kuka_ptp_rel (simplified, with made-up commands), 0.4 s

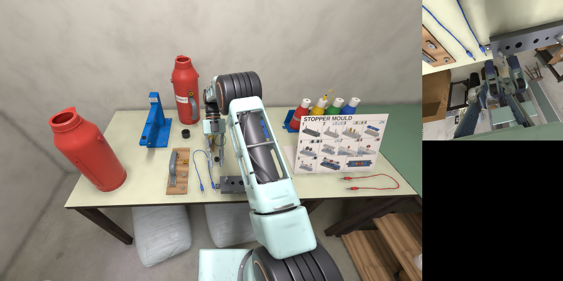R joints -13 62 -2 67 6 96 5, 444 112 171, -71 -7 -70, 9 -100 0, 30. Torso joints 426. Base. Head 0 47. Camera -1 135 782, 68 0 -73, 0 -100 0

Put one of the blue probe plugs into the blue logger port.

PTP_REL {A1 0.06, A2 -0.13, A3 0.00, A4 0.19, A5 -0.01, A6 -0.09, A7 -0.09}
SET_base({forward -1.7, left 50.6, turn_left 0.00})
